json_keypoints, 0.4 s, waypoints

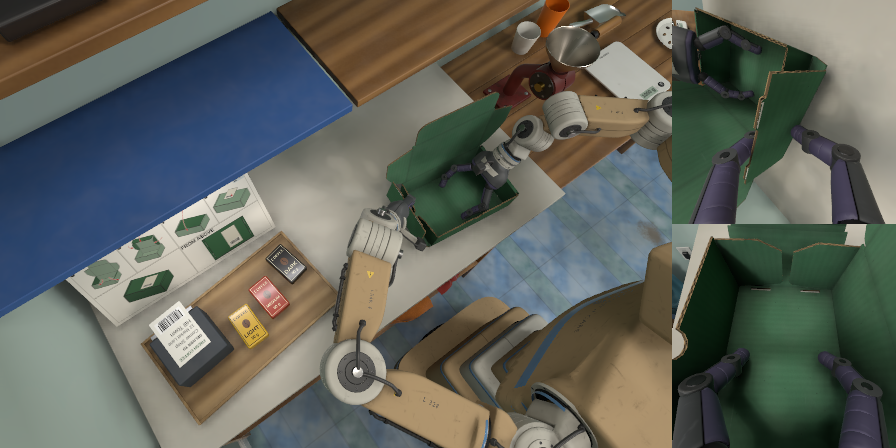R 471 -35 868, 9 62 -78, 99 -13 1, 80, tips 0 -48 146, 0 48 147. L 493 123 939, 19 -58 -79, -24 75 -61, 16, tips 0 16 146, 0 -16 147. Base. Camera 249 485 1874, 31 -22 -93, -57 -82 0
{"right": {"points": [460.9, -108.6, 961.7, 421.6, -28.2, 867.4, 520.8, -41.0, 868.2], "thumb": [0.0, -48.5, 146.2], "index": [0.0, 48.2, 147.0]}, "left": {"points": [470.4, 193.0, 1034.0, 488.7, 136.4, 928.3, 497.4, 109.4, 950.4], "thumb": [0.0, 16.2, 145.7], "index": [0.0, -16.4, 146.5]}, "base": [0.0, 0.0, 0.000]}

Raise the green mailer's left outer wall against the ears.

{"right": {"points": [462.2, -107.5, 950.7, 423.0, -28.8, 855.5, 519.9, -40.9, 855.8], "thumb": [0.0, -45.3, 146.9], "index": [0.0, 50.0, 147.0]}, "left": {"points": [477.5, 238.1, 1073.5, 495.6, 179.6, 969.0, 503.7, 154.6, 989.7], "thumb": [0.0, 13.8, 145.9], "index": [0.0, -15.9, 146.8]}, "base": [0.3, -0.5, 0.000]}
